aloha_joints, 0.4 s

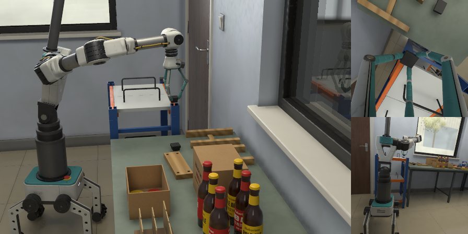R joints 132 37 -114 66 -70 92 14, 708 -244 941, 4 -2 -100, -98 -17 -3, 40, tips 0 -25 198, 23 13 199, -24 13 199. Torso joints 174. Base. Camera 811 -2407 1620, -4 94 -34, 100 4 -1
[2.312, 0.650, -1.996, 1.144, -1.214, 1.610, 0.245, 0.23, 0.000, -0.025, 0.198, 0.023, 0.013, 0.199, -0.024, 0.013, 0.199, 0.174, 0.000, 0.000, 0.000]

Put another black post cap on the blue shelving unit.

[2.275, 0.590, -2.000, 1.053, -1.182, 1.647, 0.186, 0.14, 0.000, -0.013, 0.194, -0.001, 0.004, 0.191, 0.000, 0.004, 0.191, 0.174, 0.000, 0.000, 0.000]
